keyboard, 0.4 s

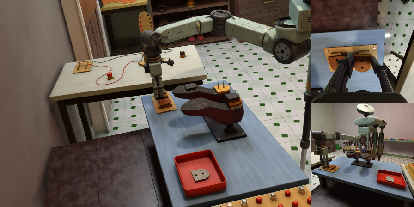R -82 707 1399, 0 100 0, -10 0 100, 46. Base. Camera 757, -7 48 87, 99 13 0

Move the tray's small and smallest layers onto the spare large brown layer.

> d4 r16 s23 q2 x9
